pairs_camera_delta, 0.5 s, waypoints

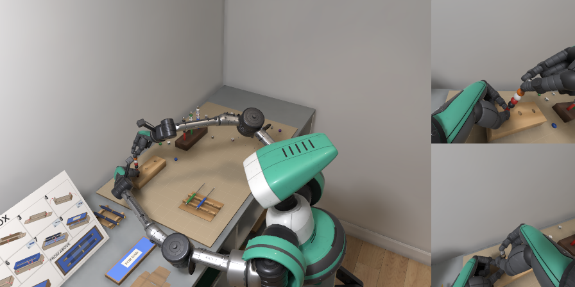R -331 37 1523, -54 78 30, -37 -54 75, 5, tips 14 31 124, 16 58 126, 7 44 63, -10 41 56, -22 42 51. L -338 118 1570, 44 0 90, 86 31 -42, 0, tips 15 -37 124, 16 -54 126, 7 -45 62, -10 -43 56, -22 -41 51. Base. Camera 1092, 1 -81 -58

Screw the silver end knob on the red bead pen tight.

R: position x=-2 y=-1 z=+2 rotation rx=+0.0 ry=-36.4 rz=-26.0 grip=+3 thumb thumb_x=+1 thumb_y=-2 thumb_z=+0 index index_x=-1 index_y=+6 index_z=+0 middle middle_x=+0 middle_y=-2 middle_z=+9 ring ring_x=+0 ring_y=-1 ring_z=+6 little little_x=+0 little_y=-1 little_z=+6 | L: position x=-1 y=+1 z=+0 thumb thumb_x=+1 thumb_y=-11 thumb_z=-4 index index_x=+2 index_y=+12 index_z=-4 middle middle_x=+0 middle_y=+0 middle_z=+0 ring ring_x=+0 ring_y=+1 ring_z=+0 little little_x=+0 little_y=+0 little_z=+0 | base forward=+0 left=+0 turn_left=+0.0
